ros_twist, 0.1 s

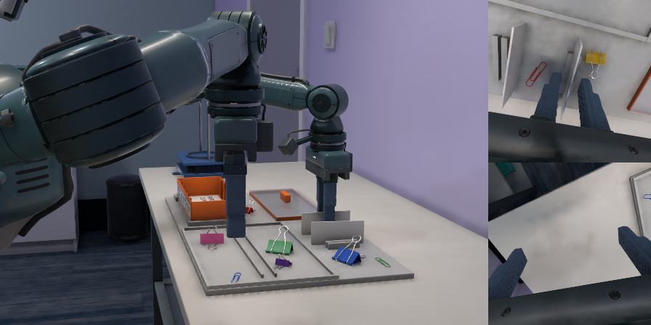R 393 -136 958, 0 0 -100, 0 100 0, 110. L 573 265 851, 1 1 -100, -19 98 0, 22. Base. Camera 377 -887 1157, 4 98 -18, 100 -4 0

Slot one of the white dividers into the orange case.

right_twist: {linear: {x: 0.000, y: 0.000, z: 0.000}, angular: {x: 0.00, y: 0.00, z: 0.00}}
right_gripper: {position: 0.110}
left_twist: {linear: {x: 0.001, y: -0.001, z: -0.010}, angular: {x: 0.00, y: 0.00, z: 0.00}}
left_gripper: {position: 0.022}
cmd_vel: {linear: {x: 0.000, y: 0.000}, angular: {z: 0.00}}
